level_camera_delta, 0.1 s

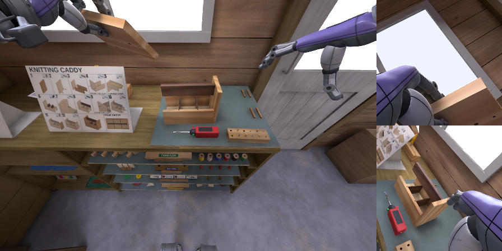R 252 165 279, 0 100 1, -56 0 83, 96, tips 15 -36 106, 21 130 107, 4 131 108, -12 131 104. L -198 67 372, 21 64 74, -18 76 -62, 12, tips 14 -33 124, 25 -59 124, 10 -61 126, -11 -43 56. Base. Head 1 49. Camera 501, 0 75 66, 100 0 0

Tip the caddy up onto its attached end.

R501500501500500500500t500500500i500500500m500500500 L501499501500500500488t503463482i496514494m495520490r500500500 B494508500
